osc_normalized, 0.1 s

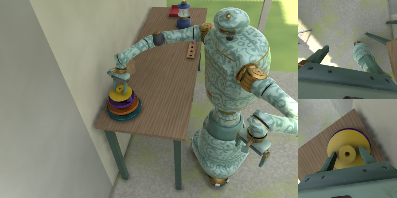R 681 -209 177, 27 22 -94, 63 -78 0, 70. L 268 546 319, 0 0 -100, 29 -96 0, 110. Base. Camera 746 980 1246, -14 -69 -71, -95 30 -10

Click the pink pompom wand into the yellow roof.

[-0.046, -0.033, 0.069, -0.021, 0.019, 0.000, -0.27, 0.000, 0.000, 0.000, 0.000, 0.000, 0.000, -1.00, 0.000, 0.000, 0.000]
